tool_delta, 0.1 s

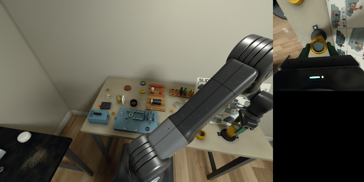R 577 648 356, -1 100 -1, 38 1 92, 60. Base. Camera 751, 0 70 71, 100 0 0

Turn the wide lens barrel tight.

R500500501499501531490 B500500500
